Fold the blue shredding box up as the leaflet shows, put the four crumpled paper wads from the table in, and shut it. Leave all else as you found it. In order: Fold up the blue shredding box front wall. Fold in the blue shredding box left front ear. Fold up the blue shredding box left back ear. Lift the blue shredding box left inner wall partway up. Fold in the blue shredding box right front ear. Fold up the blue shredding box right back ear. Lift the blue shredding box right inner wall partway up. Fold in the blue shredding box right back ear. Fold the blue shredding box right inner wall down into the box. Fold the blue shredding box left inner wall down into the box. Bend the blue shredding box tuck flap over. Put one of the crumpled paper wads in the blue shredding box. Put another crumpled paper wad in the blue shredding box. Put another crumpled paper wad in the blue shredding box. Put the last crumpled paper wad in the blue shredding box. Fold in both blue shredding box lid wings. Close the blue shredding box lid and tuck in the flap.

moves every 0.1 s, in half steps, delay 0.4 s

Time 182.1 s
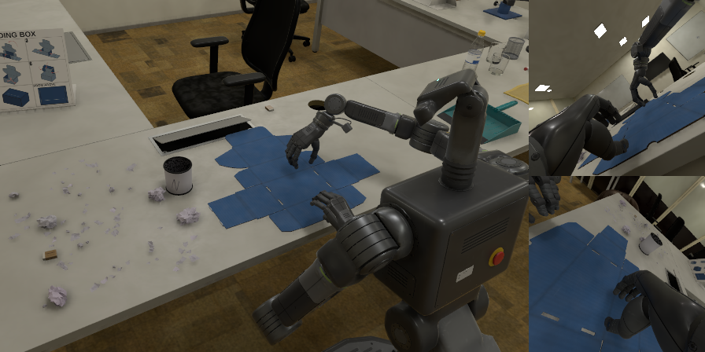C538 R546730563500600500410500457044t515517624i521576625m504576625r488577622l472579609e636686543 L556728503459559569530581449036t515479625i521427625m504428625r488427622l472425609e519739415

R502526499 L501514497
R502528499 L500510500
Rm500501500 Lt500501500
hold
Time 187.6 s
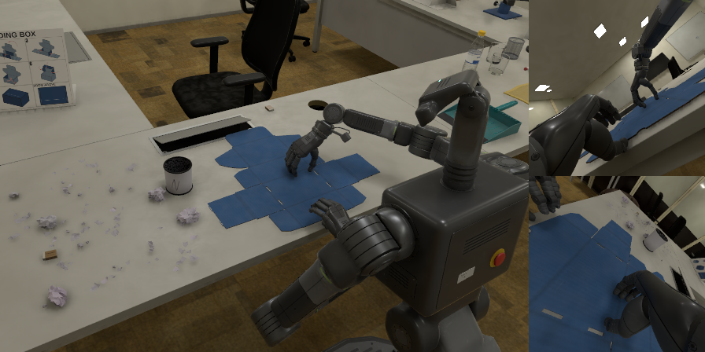C538 R546738562499600500410499457045t515517625i521577626m504577625r488577622l472579609e635690542 L556735503459559570529581449034t515477624i521427625m504428625r488427622l472425609e518739413

L482502528
L486502523
Ri501500500 Lt500505500
hold
Ri501499499 Lt501504500
hold
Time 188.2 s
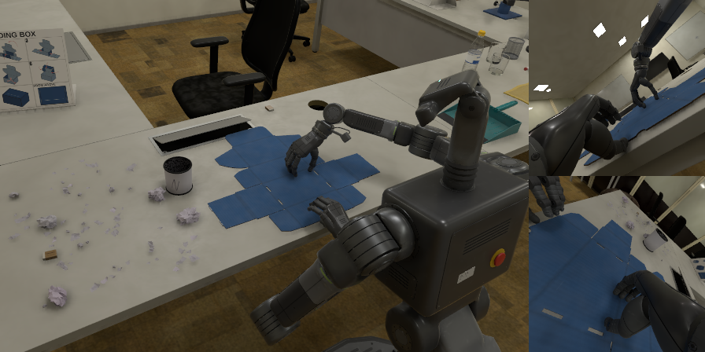C538 R546738562499600500410499457044t515517625i521577626m504577625r488577622l472579609e635690542 L555735506459559570529581449035t515477624i521427625m504428625r488427622l472425609e517738414

Rt502505500 L492502507503500501500
L492500507505502504500t502503501
L493498504509502506500
L495498503512500509500
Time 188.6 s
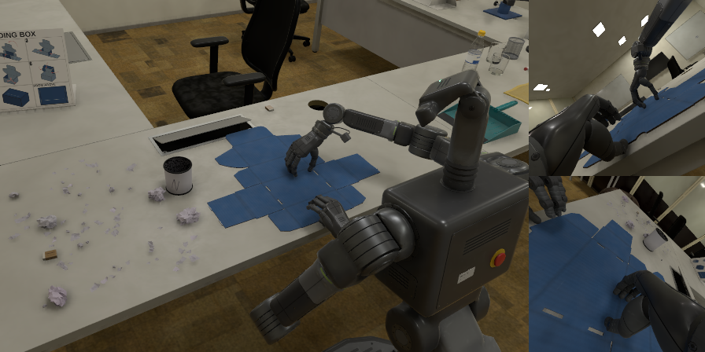C538 R546738562500600501410500457044t515518624i521577625m504577625r488577622l472579609e635690542 L555735506459559569530581449037t514479624i521427625m504428625r488427622l472425609e517738415

Ri500499501 L497496502515500510500
L498494504517500508500t501498500
L498492504517500508500t501496500
L498488504514500508500t501494500e494496509
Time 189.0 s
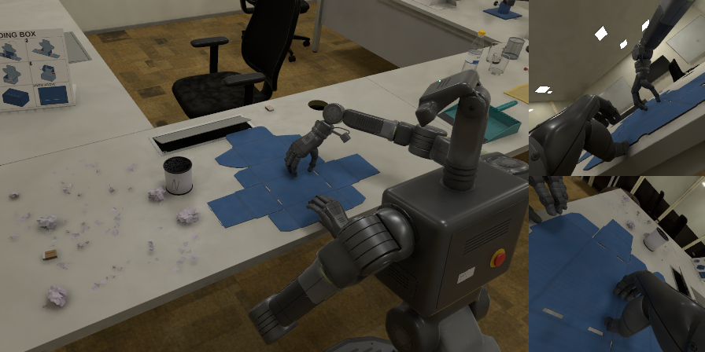C538 R546738562500600501410501457044t515518624i521577625m504577625r488577622l472579609e635690542 L554734506459555572527583452040t515482625i521427625m504428625r488427622l472425609e516738414

L494484506t501492500
L492482510t502490499
Rt502505499 L492480514496498498500t503489499
L490476518489498493500t504488499
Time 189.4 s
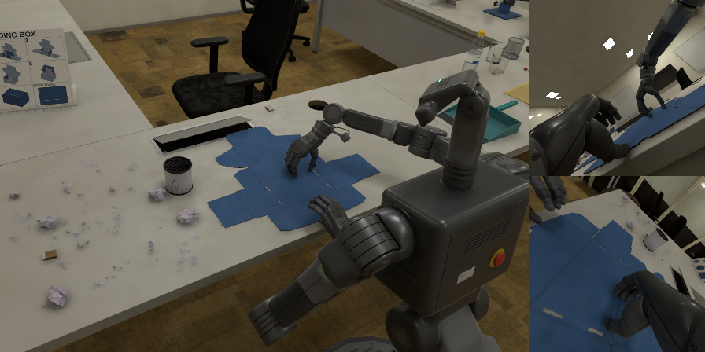C538 R546738562500600501410500457044t515517625i521576625m504577625r488577622l472579609e635690542 L555732506456545578522589461043t514486625i521427625m504428625r488427622l472425609e516738413

L486472523481498488500t504487498
L484468528475500485500t505486498
Ri501500500 L483462534471500483500t506485498
L481464535472500484500t507485498e504492556
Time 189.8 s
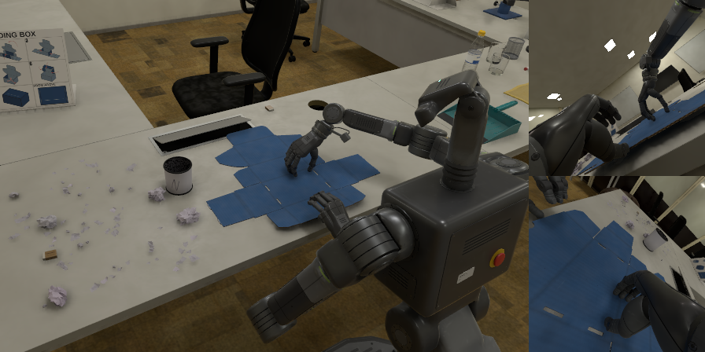C538 R545738562499600501410500457044t515517624i521576625m504577625r488577622l472579609e635690542 L554729506456547577523589460042t512485625i521427625m504428625r488427622l472425609e515737415

L486476527484500489500e500490542
Rt503505500 L493492516495500496500t508486498
hold
Ri502499500 Lt508490499
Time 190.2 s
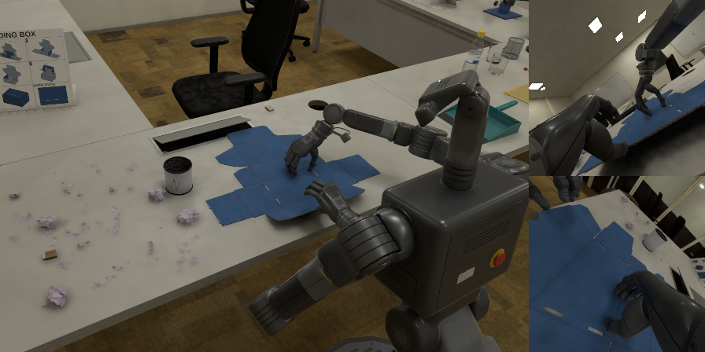C538 R545738563499600501410499457044t515517624i520576625m504577625r488577622l472579609e635691542 L552723510462566565533575443039t512482624i521427625m504428625r488427622l472425609e517737420

Lt508493499
Rt502505501i502499501 L496502509
Lt507497500
L495498510499500498500t504498500
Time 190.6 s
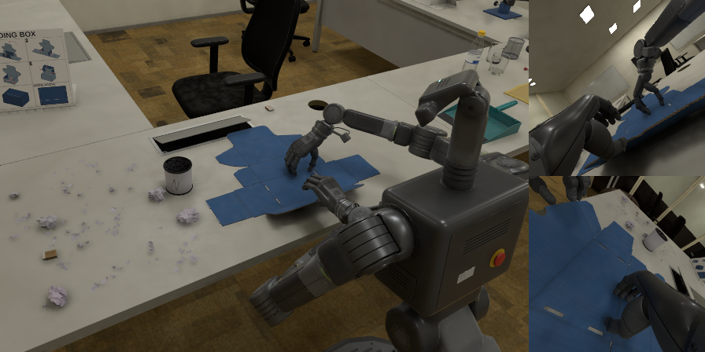C538 R545738563499600501410499457044t515517624i521577625m504577625r488577622l472579609e635690542 L551721511465571561535571438032t514475623i521427625m504428625r488427622l472425609e517736426

Rt502504500 L480488524489502493500t504499500
Ri501500500 L467476541479504489500t503500500
Ri500500499 L465474550486504492500t502500500
Ri499500500 L468482552500502500500t500501501
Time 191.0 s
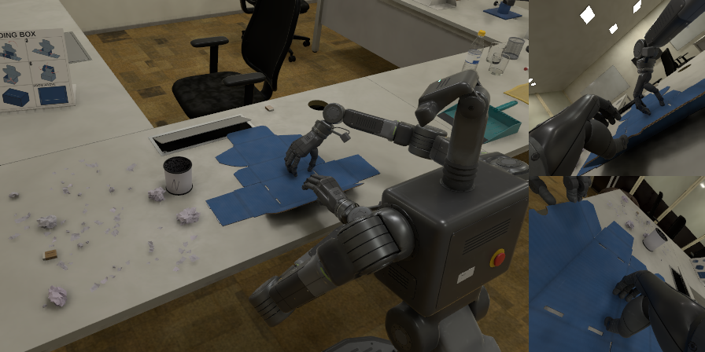C538 R545738563499600501410500457044t515518625i522576626m504577625r488577622l472579609e635690542 L551721512465571561535571439031t517473624i521427625m504428625r488427622l472425609e517736426

Rt503503500i500499500 L467494557t499502501e483482518
Ri500499500 L462504565t498504502e481480519
L459516567t497509502e486484516
Rt504503500 L461516563t497507501e489488513
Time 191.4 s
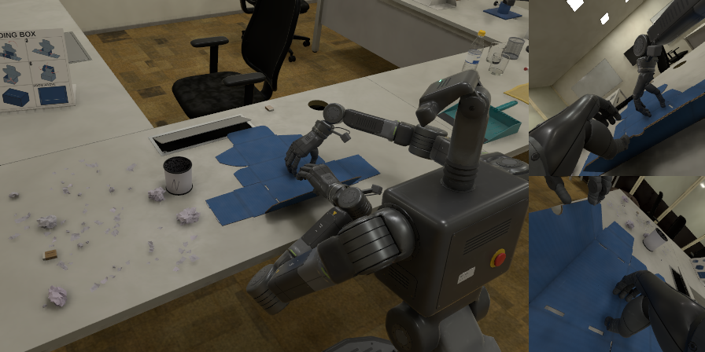C538 R546738563499600501410500457043t514518624i522577625m504577625r488577622l472579609e635690542 L546715518471578555537563431031t520474623i521427625m504428625r488427622l472425609e515733432

L465516559t497504500e494488513
Rt504503500 L469518554t497503500e497490511
L475522543e500494507
Ri499500500 L480522533t497500500e499498503
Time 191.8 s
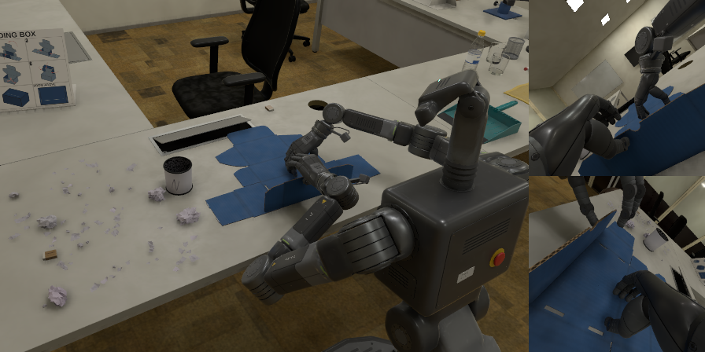C538 R545738563500600501410500457044t515518624i522576625m504577625r488577622l472579609e635690542 L539716530470577556536564432035t518478625i521427625m504428625r488427622l472425609e512730436

Ri499500501 L488516519
L498504504t497497500
Rt504502501i499500501 L509488480
L520474460t498496499
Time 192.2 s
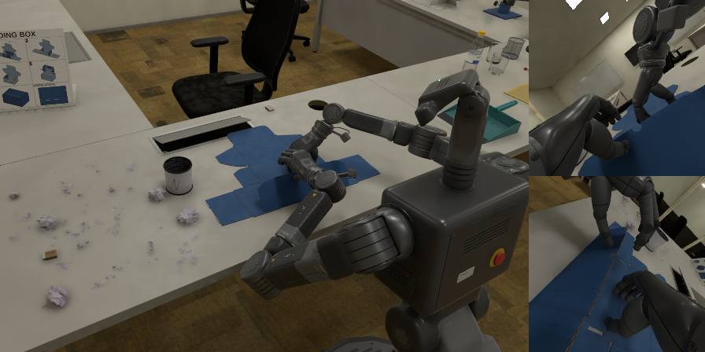C538 R545738563500600501410500457044t515518624i522576625m504577625r488577622l472579609e635690542 L534720541469577556536564432040t516482625i521427625m504428625r488427622l472425609e511728439

L528474446t499497499e500506488
Rt504502500i499501500 L531480439e501508486
L526478442497504499500e496504486
L515470448495508499500e487494487
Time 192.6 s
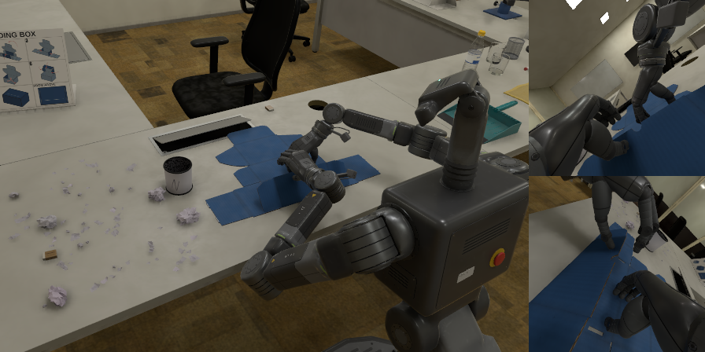C538 R545738562499600500410499457044t515517624i521576626m504577625r488577622l472579609e635690542 L535719539470577556536564432038t514480625i521427625m504428625r488427622l472425609e511728439

Ri499502500 L495466465491516496500t500499500
L477468481488520496500
L469468491487524494500t501500500
Rt505502500 L470470493488522496500t501501500
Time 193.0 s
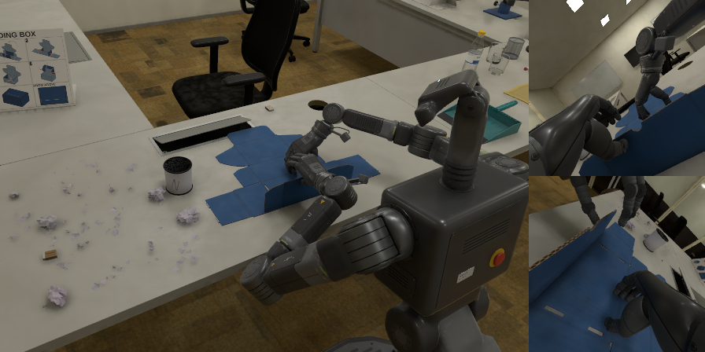C538 R545738562500600500410500457044t515517624i521576625m504577625r488577622l472579609e635690542 L540714527471577556535564431036t514478624i521427625m504428625r488427622l472425609e511729436

L482480494493514497500
L495492499
hold
hold
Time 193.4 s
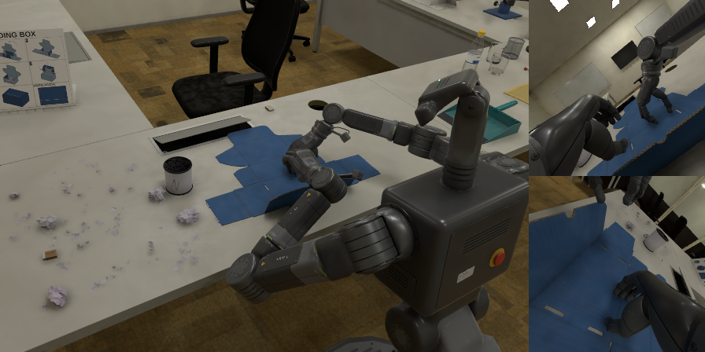C538 R545738562500600500410500457044t515517624i520576625m504577625r488577622l472579609e635690542 L536708523481583553526557422036t514478624i521427625m504428625r488427622l472425609e503723432

hold
Ri500501501
L502500499
hold
Ri501502500
Rt504503501
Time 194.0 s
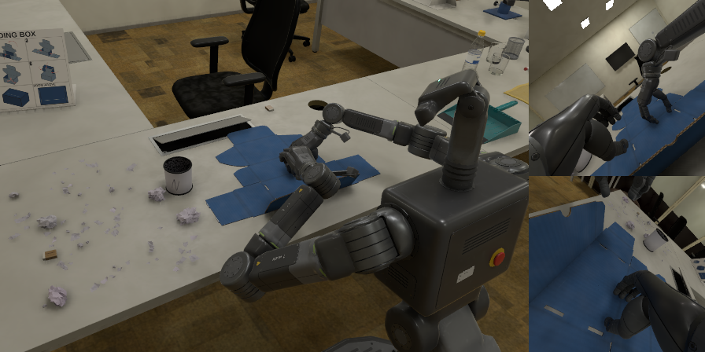C538 R545738563499600500410500457044t515517624i520576625m504577625r488577622l472579609e635690542 L535706522484584553524555420036t515479624i521427625m504428625r488427622l472425609e499720430

hold
L498500501497504499500t500503500i500497500m500497500r500497500l500497500
L486500497493516500500t500508500i500492500m500492500r500493500l500494500
L472498489489528502500l500494500
L465496484487536501500l500495500
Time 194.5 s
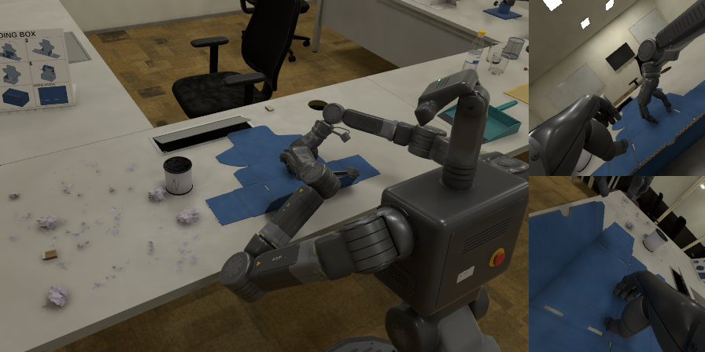C538 R545738563499600500410499457044t516517624i521577625m504577625r488577622l472579609e635690542 L535706522484584553524555420036t515479624i521427625m504428625r488427622l472425609e499720430

Rt503501500i500500501 L465496484485538502500l500498500
L466496486485538502500r500499500
L467496488487538501500
Ri500501500 L467496488486538499500
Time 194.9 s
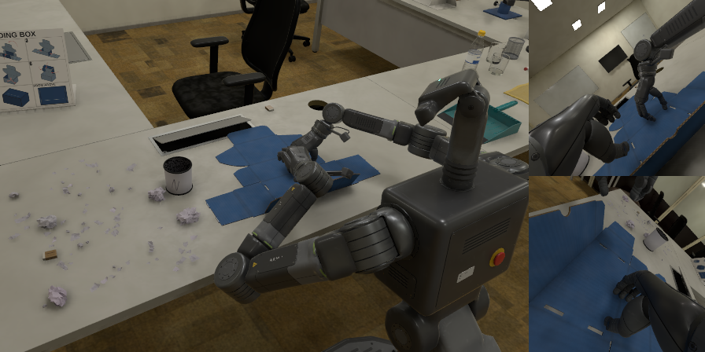C538 R545738563500600501410500457044t516518625i521577625m504577625r488577622l472579609e634690542 L532706521489586550515551415049t514485624i521421625m504421625r488421622l472419609e494716425

L466496486486538499500
L468496486487538501500
L470500485487536501500
Rt503503500 L471514480492534498500
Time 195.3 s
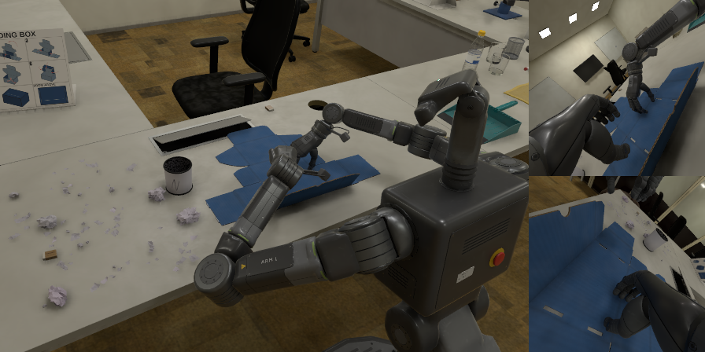C538 R545738563499600500410500457044t516517625i521576626m504577625r488577622l472579609e635690542 L525706518501591542489542410052t514487624i521420625m504420625r488419622l472417609e485703414

L473532474503530493500
Rt502503500 L480558470519518489500
L489576470530504484500
L495584468534498482500
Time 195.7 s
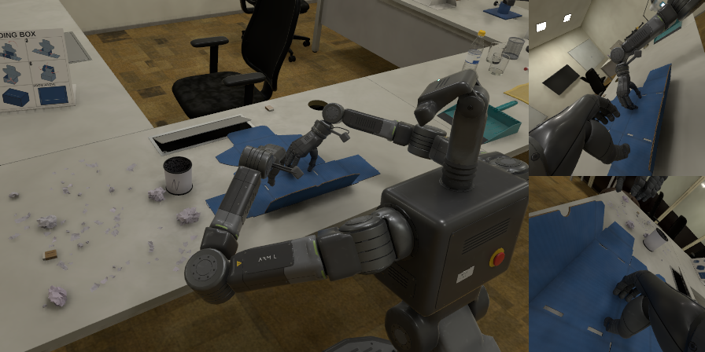C538 R545738563500600501410500457045t515517624i521576625m504577625r488577622l472579609e635690542 L518706514510594531465533412052t514487624i521420625m504420625r488419622l472417609e481695410

Ri499501501 L501584471532496483500
L527574495525496487500e538558465
Ri500502501 L552556520518496491500e532558502
L535522538
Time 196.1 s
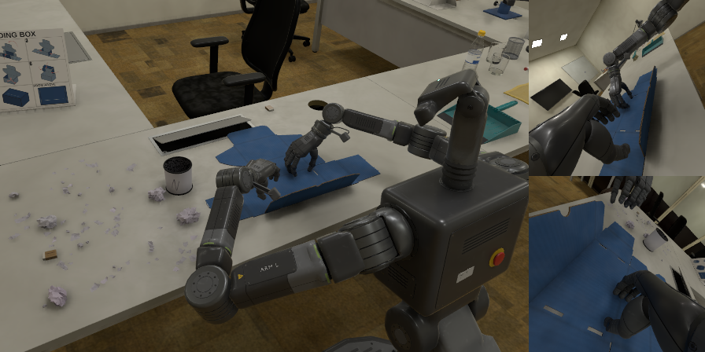C538 R545738563500600501410500457045t515517624i521576625m504577625r488577622l472579609e635690542 L514716509522589540457545422052t514487624i521420625m504420625r488419622l472417609e483698397

L502498541502502499500
L480484545500512500500
Rt503503501 L478484548500520500500
L486486553500528500500
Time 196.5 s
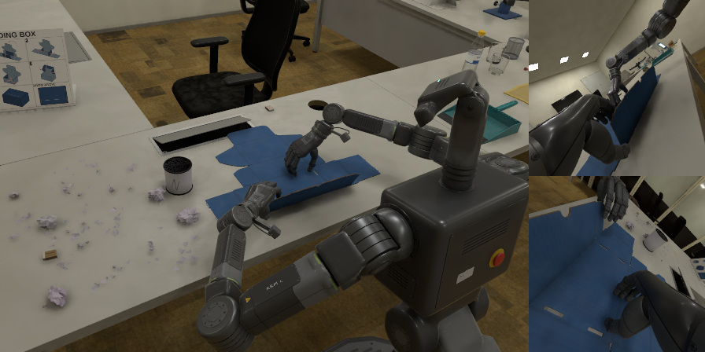C538 R545738562499600500410499457045t515517624i520576626m504577625r488577622l472579609e635690542 L519731508529577556465563431052t514487624i521420625m504420625r488419622l472417609e491709388

L498490558500532500500t499499500
Ri501502500 L516492553500534500500
L532492549498534501500
Ri500503500 L544494539498536501500
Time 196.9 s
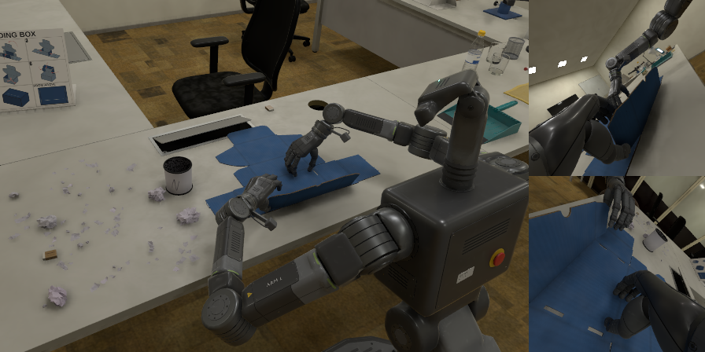C538 R545738562499600500410499457044t515517624i521576626m504577625r488577622l472579609e635690542 L517729517533577555460564435053t516487624i521420625m504420625r488419622l472417609e491714399

Rt502503500 L551496530500536500500t500498500
L555498518500532500500
L558502511500526500500t501498500e513496544
Ri500502500 L558506500500516500500
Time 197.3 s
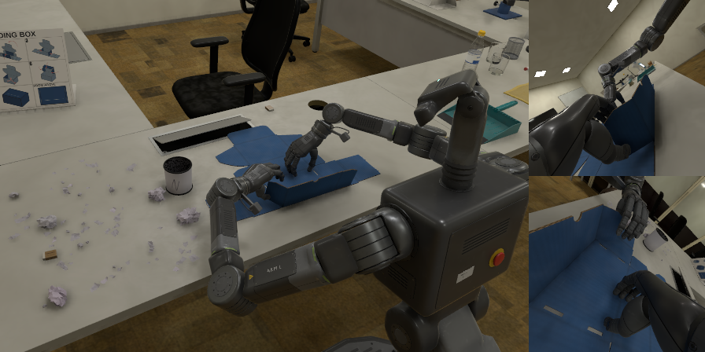C538 R545738563500600501410500457044t515517625i521576626m504577625r488577622l472579609e635690542 L520727527546577545446564446053t515488624i521420625m504420625r488419622l472417609e493716419

Rt502502499 L556510492
L544512487t501498500
L530512489
L516508492
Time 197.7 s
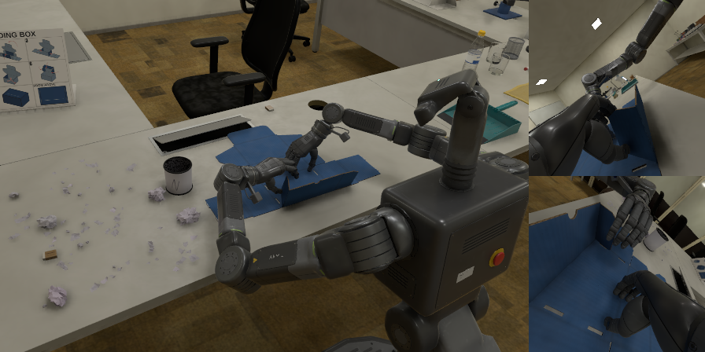C538 R545738563500600501410500457044t515518625i521577625m504577625r488577622l472579609e635690542 L531727531555577533434564460053t514487624i521420625m504420625r488419622l472417609e496716433

Rt501503501 L503504498t502498500
Rt500504500i500500501 L485492507t502499501
Rt500507500i500497500m500498500 L469484514
Rt500510499i500495500m500497500 L449482512500496500500
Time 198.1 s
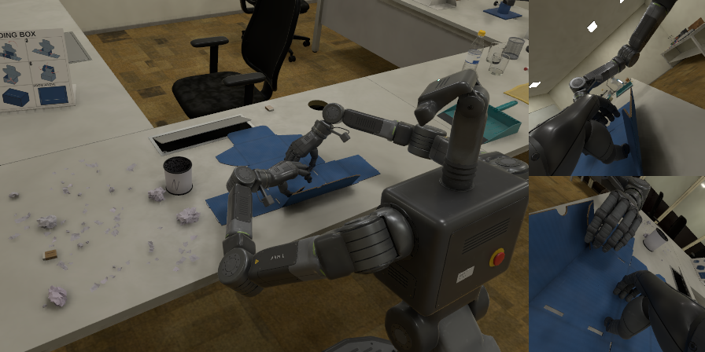C538 R545738563499600500410500457045t515517624i521577625m504576625r488577622l472579609e635690542 L541729529555577532433564462052t514486624i521420625m504420625r488419622l472417609e498718432

L439484507500492500500t501501500
Rt500508500i500496500m500499500 L446486496500486500500
Rt500506500i500497500m500501500 L460486489500480500500t500502499
Rt500505500 L470486485500478500500
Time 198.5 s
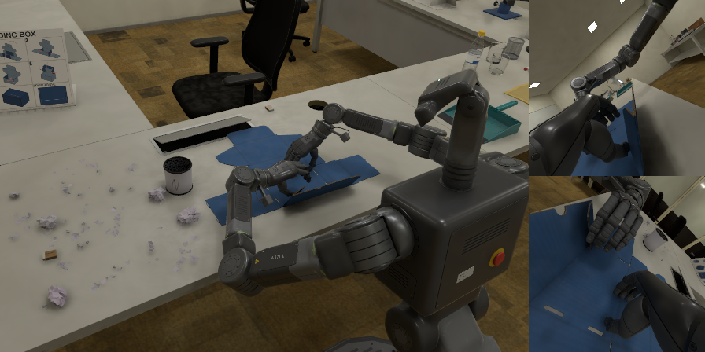C538 R545738563499600500410500457044t515517624i521577625m504576625r488577622l472579609e635690542 L538728530556577532433564462050t515485625i521420625m504420625r488419622l472417609e498718433

Rt500504500i500498500 L469484491498480501500e481490460
Rt500503500m500501500 L460488511494486506500
Ri500499500 L447488532490490511500
Rt500502500 L442490543488494514500
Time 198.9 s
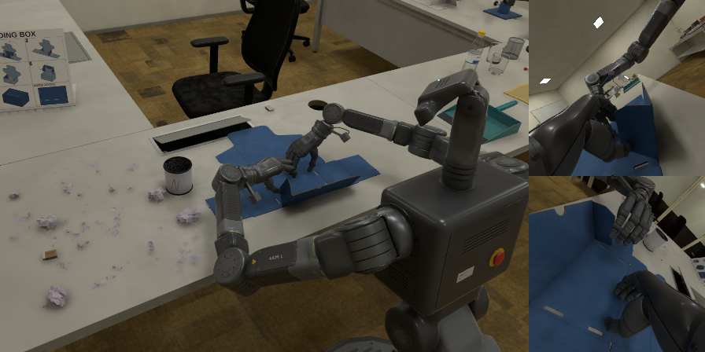C538 R545738563500600500410500457043t515517624i521576625m504574625r488577622l472579609e635690542 L527726530552577537437564456051t516486625i521420625m504420625r488419622l472417609e495716429

L445492540488496514500
L466494525
Rt500504500 L487496510498498504500
Ri500499500
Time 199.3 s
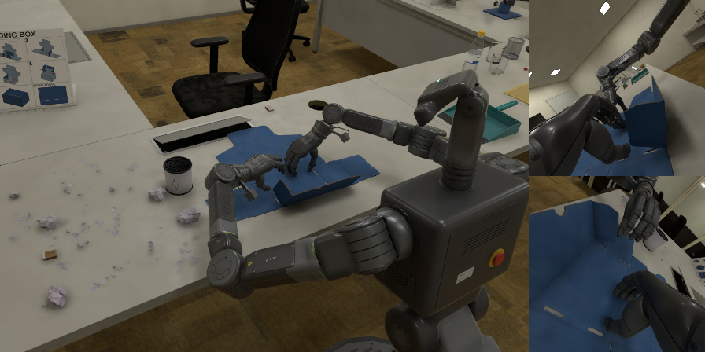C538 R545738562500600501410500457044t515517624i520576625m504575625r488577622l472579609e635690542 L518723531545580540440560447052t516487624i521420625m504420625r488419622l472417609e492712427

Rt500505500
hold
Ri500498500
Li500499500m500501500
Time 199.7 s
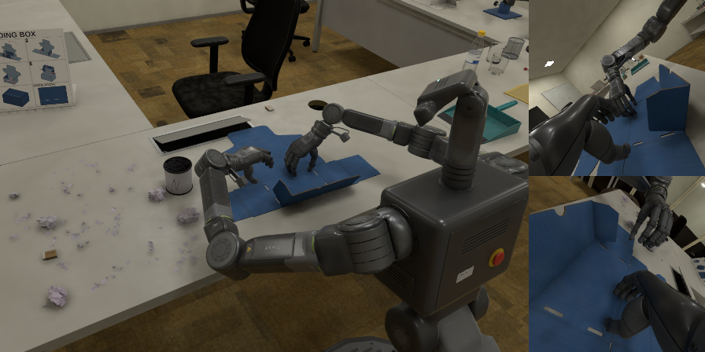C538 R545738562500600500410500457044t515516624i521576625m504575625r488577622l472579609e635690542 L510722537539585536438553442052t516487624i521420625m504420625r488419622l472417609e491707435

Lt499506501i498492501m500510497r500506498l500501500
Lt499515501i496483501m501529479r500523489l503517498
Lt500521499i495480499m502534460r502539465l506537484
Lt500519498i496484497m501522461r503532452l506540462
Lm501508475r502515459l504525458
Lm501501488l500505471
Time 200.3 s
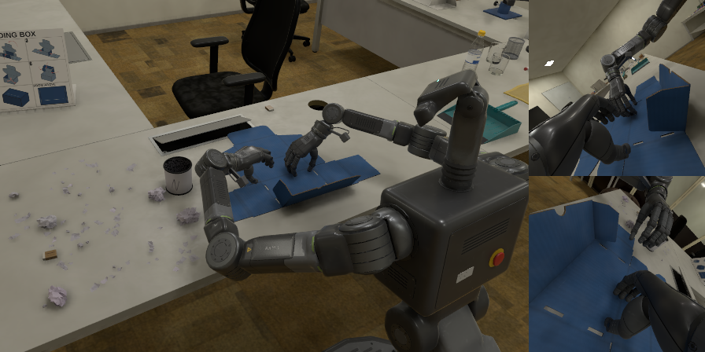C538 R545738562500600500410500457044t515517624i521576625m504576625r488577622l472579609e635690542 L510722537539585536438553442054t515488624i521417626m504423624r488420621l472418609e491707434

Lm500501494l500499487
Lm500500496
Ll501500497
hold
